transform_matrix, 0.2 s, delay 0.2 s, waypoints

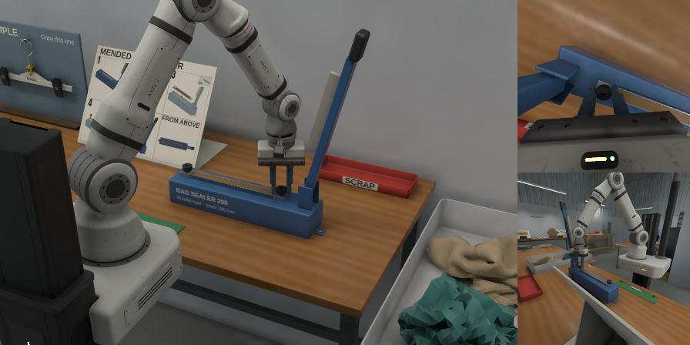R 464 -211 900, -1 -1 -100, -43 90 0, 26. Base. Camera -928 -827 1803, 78 38 -49, 43 -90 -1
matrix: -0.902 -0.431 -0.013 0.464 -0.431 0.902 -0.007 -0.211 0.014 0.000 -1.000 0.900; gripper: 0.026
base: 0.000 0.000 0.000

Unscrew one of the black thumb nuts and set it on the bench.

matrix: -0.530 -0.848 -0.016 0.463 -0.848 0.530 0.008 -0.211 0.002 0.018 -1.000 0.899; gripper: 0.017
base: 0.000 0.000 -0.001
